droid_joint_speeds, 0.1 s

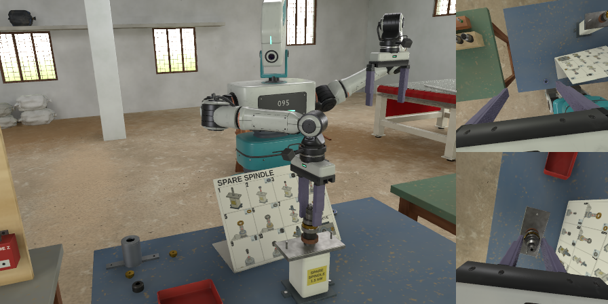R joints 97 20 -97 61 -82 90 125, 588 -147 232, 0 0 -100, -100 -9 0, 48. L joints 144 58 -103 103 -53 115 -130, 341 300 478, 0 0 -100, 0 -100 0, 128. Torso joints 390. Base. Camera 1352 -633 689, -91 31 -29, 33 94 -4

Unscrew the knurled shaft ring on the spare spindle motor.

[0.01, 0.00, 0.00, 0.01, 0.01, 0.00, 0.50, 0.94, 0.00, 0.00, 0.00, 0.00, 0.00, 0.00, 0.00, 0.00, 0.000, 0.000, 0.000, 0.00]
